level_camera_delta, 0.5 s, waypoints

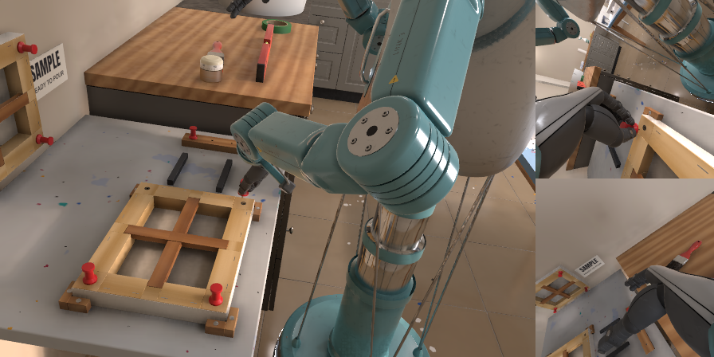R -20 232 1076, -44 49 -75, -65 41 64, 96, tips 15 -12 123, 21 106 124, 4 106 125. L 8 499 737, -35 92 17, -43 0 -90, 4, tips 15 -36 124, 23 -54 125, 6 -57 125. Base. Camera 579, 6 54 84, 99 -10 0

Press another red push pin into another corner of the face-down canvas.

R500500500 L501506501501500494496t501487496i499506498m500507497 B500500500
